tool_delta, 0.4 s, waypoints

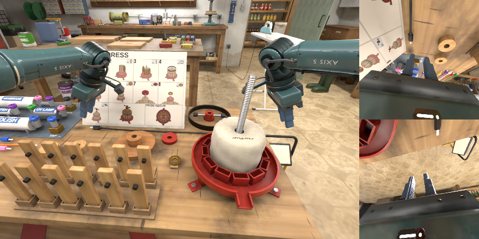R 323 281 423, 42 91 -3, 8 0 100, 24. L -324 298 505, -43 90 6, -17 -1 -99, 24. Base. Head 2 33. Camera 403, 0 55 84, 100 0 0

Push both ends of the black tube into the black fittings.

R593573534499500500500 L518464551501500501500 B500500500
